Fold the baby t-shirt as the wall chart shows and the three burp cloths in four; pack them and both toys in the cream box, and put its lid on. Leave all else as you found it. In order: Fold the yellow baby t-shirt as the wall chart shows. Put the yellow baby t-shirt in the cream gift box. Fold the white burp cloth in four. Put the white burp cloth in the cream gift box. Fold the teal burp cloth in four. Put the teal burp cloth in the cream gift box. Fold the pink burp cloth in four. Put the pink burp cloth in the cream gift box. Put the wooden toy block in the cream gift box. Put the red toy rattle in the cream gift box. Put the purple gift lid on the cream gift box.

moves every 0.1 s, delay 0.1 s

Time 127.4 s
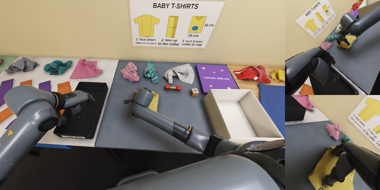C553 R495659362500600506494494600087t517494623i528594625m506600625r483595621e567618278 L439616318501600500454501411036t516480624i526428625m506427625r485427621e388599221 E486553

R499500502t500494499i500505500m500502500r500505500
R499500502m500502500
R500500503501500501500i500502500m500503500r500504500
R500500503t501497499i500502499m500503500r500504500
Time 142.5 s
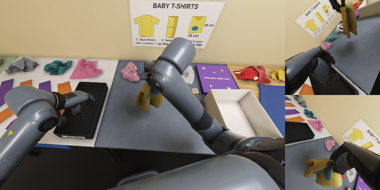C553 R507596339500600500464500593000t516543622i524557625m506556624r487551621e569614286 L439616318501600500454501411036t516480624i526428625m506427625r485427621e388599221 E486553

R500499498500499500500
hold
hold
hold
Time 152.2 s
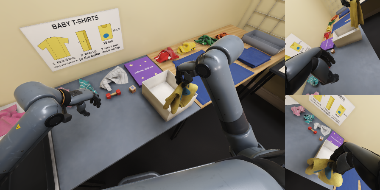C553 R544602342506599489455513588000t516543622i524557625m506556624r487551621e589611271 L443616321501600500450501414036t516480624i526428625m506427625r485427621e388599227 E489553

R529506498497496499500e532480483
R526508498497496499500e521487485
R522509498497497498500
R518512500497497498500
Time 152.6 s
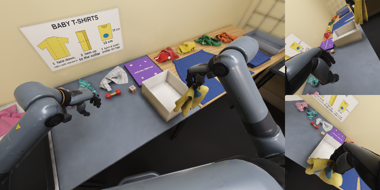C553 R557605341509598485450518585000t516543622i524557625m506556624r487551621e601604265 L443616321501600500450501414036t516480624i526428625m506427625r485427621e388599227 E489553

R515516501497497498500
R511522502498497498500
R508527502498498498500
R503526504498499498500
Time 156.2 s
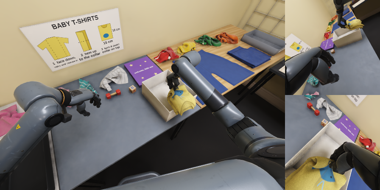C553 R545644371521593469449537577000t516543621i524557625m506556624r487551621e586603289 L443616321501600500450501414036t516480624i526428625m506427625r485427621e388599227 E489553

R493512511
R493512510
R494513510
R494513510
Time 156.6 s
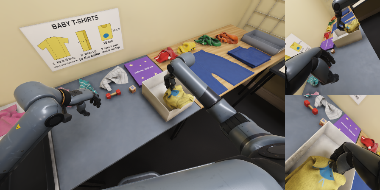C553 R542649376521593469449538577000t516543621i524557625m506556624r487551621e582603292 L443616321501600500450500414036t516480624i526428625m506427625r485427621e388599227 E489553

R494513510
R493513510
R493513509501500500500
R494513509
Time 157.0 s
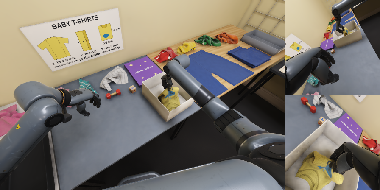C553 R539655380521593469449538577000t516543621i524557625m506556624r487551621e577603296 L443616321501600500450501414036t516480624i526428625m506427625r485427621e388599227 E489553

R495514509502500501500
R495514509
R495514509501500501500
R494514509502500501500
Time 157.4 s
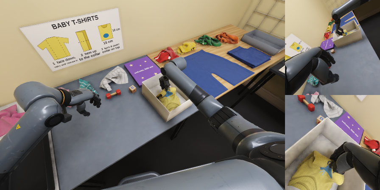C553 R537661384520593470448536578000t516543621i524557625m506556624r487551621e573602298 L443616321501600500450501414036t516480624i526428625m506427625r485427621e388599227 E489553

R494514508502500501500
R494514508503500502500
R495513507504500502500
R497511506504500502500
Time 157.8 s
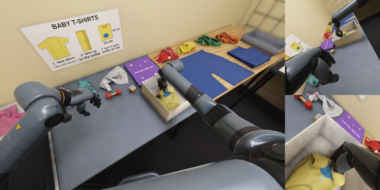C553 R534667388518594473448533579000t516543621i524557625m506556624r487551621e569602300 L443616321501600500450501414036t516480624i526428625m506427625r485427621e388599227 E489553

R497508504503500502500
R497506502
R499503501501500501500
hold
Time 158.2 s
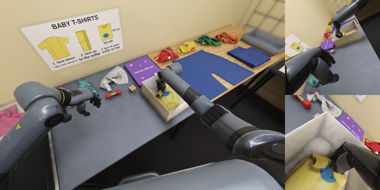C553 R532671390516596477447528580000t516543621i524557625m506556624r487551621e567603300 L443616321501600500450501414036t516480624i526428625m506427625r485427621e388599227 E489553

hold
hold
R500500500
hold
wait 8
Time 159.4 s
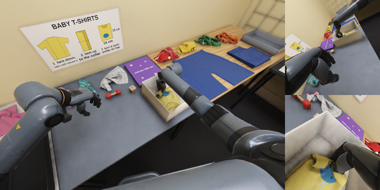C553 R532671390515596477447528580000t516543621i524557625m506556624r487551621e567603300 L443616321501600500450501414036t516480624i526428625m506427625r485427621e388599227 E489553

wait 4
Rt505525487
Rt503513494i499490496m500497498r500505500
Rt501495500i500503499m500506499r499507500
Rt501484502i501510500m500510500r499511500
Rt501482502i501511500m500510500r499508499
Rm500506501r499509500
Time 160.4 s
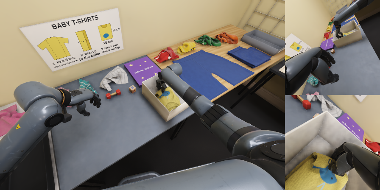C553 R532671390515596477447528580013t517534623i525563624m506564624r486560621e567603300 L443616321501600500450501414036t516480624i526428625m506427625r485427621e388599227 E489553

Rt500495500i500502500
hold
Rt500501500m500499500
hold
Rt500500501
Rt500504500i500499500m500499500r500495500
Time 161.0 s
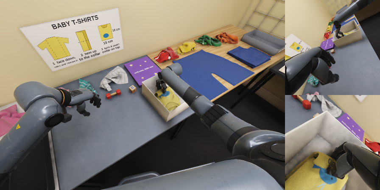C553 R532671390515596477447528580024t517526623i525567624m506567625r486567621e567603300 L443616321501600500450501414036t516480624i526428625m506427625r485427621e388599227 E489553

Rt500508498i500496499m500497499
Rt500508498i500495499r500495500
Rt500503500i500497500
R500499500t500499500i500500501
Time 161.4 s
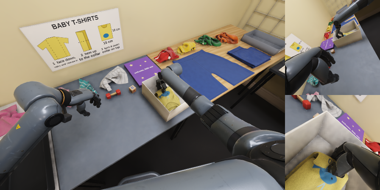C553 R532671390515596477447528580014t517534622i525563624m506564624r486562621e567603300 L443616321501600500450501414036t516480624i526428625m506427625r485427621e388599227 E489553

R499496501t500498501r500498500
R499493503501500500500t500498501m500499501
R498489503502500501500t500498501
R498486502503500502500t500495501i500503500m500503501r499507500
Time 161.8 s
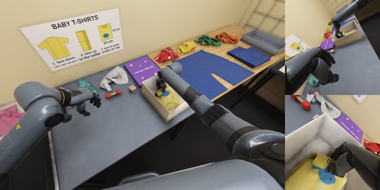C553 R532669391515596478447527580016t517531623i525564625m506564624r486560621e567602300 L443616321501600500450500414036t516480624i526428625m506427625r485427621e388599227 E489553

R499483500503500502500r499508500
R501486499503500502500m500503500
R501493499
hold
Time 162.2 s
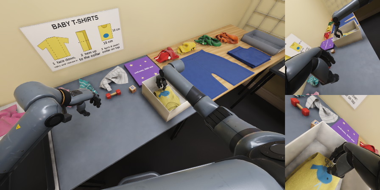C553 R532663392512598483446521581023t517527624i525567625m506567625r486567621e571603298 L443616321501600500450501414036t516480624i526428625m506427625r485427621e388599227 E489553

R500500500
hold
hold
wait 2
R500496499501500500500t500501500i500499500m500499500r500499500
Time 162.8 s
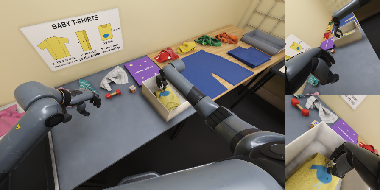C553 R532663392512598482446521581024t517527624i525567625m506567625r486567621e571603298 L443616321501600500450501414036t516480624i526428625m506427625r485427621e388599227 E489553

R501491498501500501500
R503486495502500501500
R504481493502500502500
R506478491503500502500
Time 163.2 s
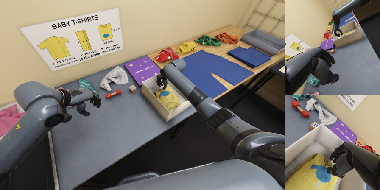C553 R532660391511598484446519582022t517528624i525566625m506566625r486567621e573604296 L443616321501600500450500414036t516480624i526428625m506427625r485427621e388599227 E489553

R506477490503500502500t500498500i500502500m500502500r500502500
R508478488502500501500t500497500i500503500m500503500r500503500
R509478488501500501500t500498500i500502500m500502500r500502500
R510479487t500495500i500505500m500505500r500504500
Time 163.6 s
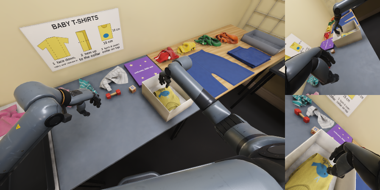C553 R535650387508599488445514582025t517526624i525568625m506568625r486568621e580605291 L443616321501600500450500414036t516480624i526428625m506427625r485427621e388599227 E489553

R511480487t500498500i500502500m500502500r500501500
R512483486t500494500i501505500m500505500r500505500
R512486487t500498500i500501500m500501500r500502500
R510490490t500495500i500504500m500504500r500505500
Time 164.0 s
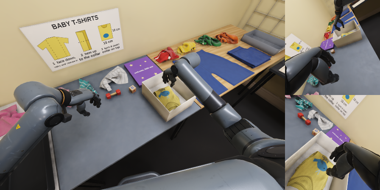C553 R540642381508599489445514583033t517522624i526572625m506572625r485571621e586605287 L443616321501600500450500414036t516480624i526428625m506427625r485427621e388599227 E489553

R507493494i500503500
R503497497
R501499499
hold
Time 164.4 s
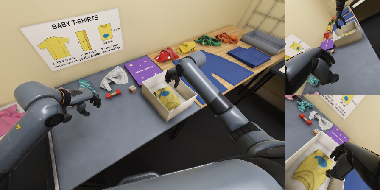C553 R543638378508599489445514583041t517518624i526575625m506576625r485576621e588605284 L443616321501600500450501414036t516480624i526428625m506427625r485427621e388599227 E489553

hold
B501500504
B504500516
B507500534
R497500501 L498501501 B511501552
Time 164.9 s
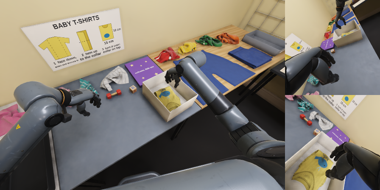C553 R543638378508599489445514583042t517518624i526576625m506576625r485576621e588605285 L443616321500600500450501414036t516480624i526428625m506427625r485427621e387599227 E489553

B513501563
R496500501500499500500 L497501500 B515501567
B515501566
B514501561
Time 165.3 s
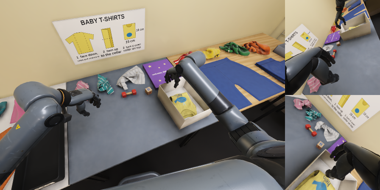C553 R542638378508599488445514582042t517518624i526576625m506576625r485576621e589605284 L443616320501600500450500414036t516480624i526428625m506427625r485427621e388599226 E489553

L501499499 B511501551
B508500535
R502499499 L501499499 B504500518
hold
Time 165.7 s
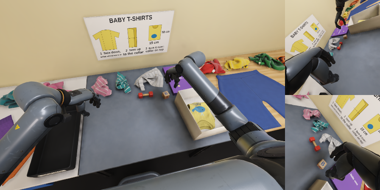C553 R542639378508599488444514582042t517518624i526576625m506576625r485576621e589605284 L443616320501600500450501414036t516480624i526428625m506427625r485427621e388599226 E489553

R504500499 L503499500
hold
hold
R499500500
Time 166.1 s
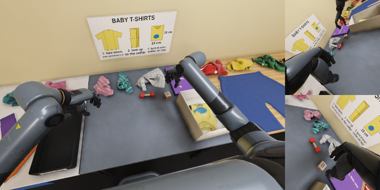C553 R543638378508599489445514582042t517518624i526576625m506576625r485576621e588605285 L443616321500600500450501414036t516480624i526428625m506427625r485427621e387599227 E489553

hold
hold
hold
E503500
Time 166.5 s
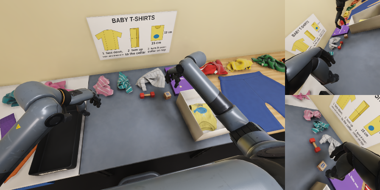C553 R543638378508599489445514582042t517518624i526576625m506576625r485576621e589605284 L443616321501600500450501414036t516480624i526428625m506427625r485427621e388599227 E489553

E517494
E537487
E549483
E541486
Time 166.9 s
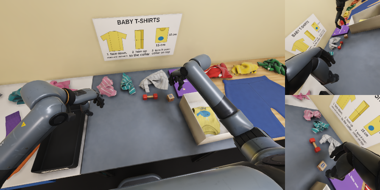C551 R556639373507599488452514587042t517518624i526576625m506576625r485576621e593605276 L451616325501600500442501418036t516480624i526428625m506427625r485427621e388599236 E494551

hold
hold
hold
hold
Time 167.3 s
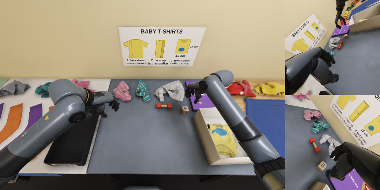C549 R571640365505599487462514591042t517518624i526576625m506576625r485576621e597606265 L462617329501600500433501425036t516480624i526428625m506427625r485427621e389600248 E500549

hold
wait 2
R500503500e500504500 L500504500e500504500
R500511500e500511500 L500511500e500511500
R500519500e500518500 L500519500e500518499
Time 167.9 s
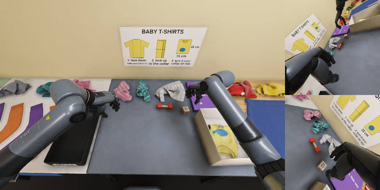C549 R571640365505599487462514592042t517518624i526576625m506576625r485576621e597605264 L462617329501600500433501426036t516480624i526428625m506427625r485427621e389599248 E500549

R500525500e499522499 L500525500e500521498
R500526500e499522499 L500526500e500522498
R500522500e500521500 L500522500e500521499
R500520500e500520500 L500520499e500521500
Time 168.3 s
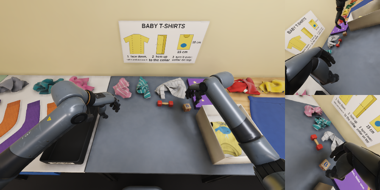C549 R571642365505599487462514592042t517518624i526576625m506576625r485576621e597605264 L462619329501600500433501426036t516480624i526428625m506427625r485427621e389599248 E500549

R500517500e501520500 L500517499e500520501
R500510500e501516501 L500510500e500516503
hold
hold
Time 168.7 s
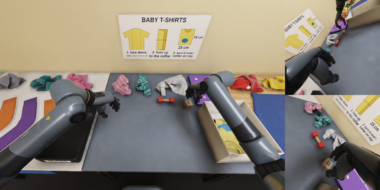C549 R571640365505599487462514592042t517518624i526576625m506576625r485576621e597606264 L462617329501600500433501426036t516480624i526428625m506427625r485427621e389600248 E500549

R500500499
L500501499
Rt500501500r500499500
R500501503
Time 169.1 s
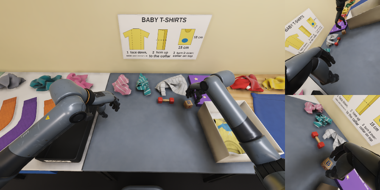C549 R571640365505599487462514592042t517518624i526576625m506576625r485576621e597606264 L462617329501600500433500426036t516480624i526428625m506427625r485427621e389600248 E500549

R500500508501501500500i500499500m500499500
R499500514r500499500
R500500519502502501500t500501500
R500501524503503501500t500503500i500499500m500499500r500498500
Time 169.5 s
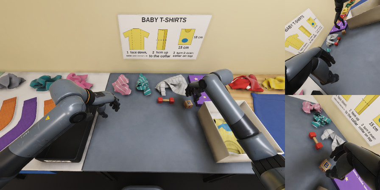C549 R571640370505599488463513592040t517518624i526575625m506575625r485575621e596605267 L462617329501600500433501426036t516480624i526428625m506427625r485427621e389600248 E500549

R499502527503503501500t500501500r500499500
R499503527503503501500t500503500i500499500m500499500r500498500
R499503526503503501500t500508498i500495499m500497499r500497500
R500503525504503501500t500502500i500499500m500499500
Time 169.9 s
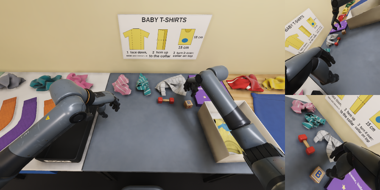C549 R571641381503600492467509594036t517521624i526574625m506574625r485573621e592604274 L462617329501600500433501426036t516480624i526428625m506427625r485427621e389600248 E500549

R500504523504503501500t501508498i500496499m500497499
R499507521503502501500t500498500i500501500m500501500
R499509520503502501500i500500501m500499500
R500513519503502500500
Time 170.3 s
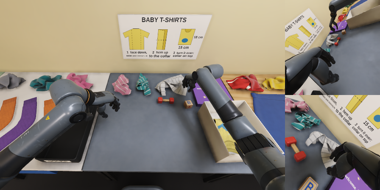C549 R571643391501600496471504595029t517526623i526571624m506572624r485571621e588602281 L462617329501600500433501426036t516480624i526428625m506427625r485427621e389600248 E500549

R500518517502502500500t500498501
R500521515
R499521513502501500500
R500518510
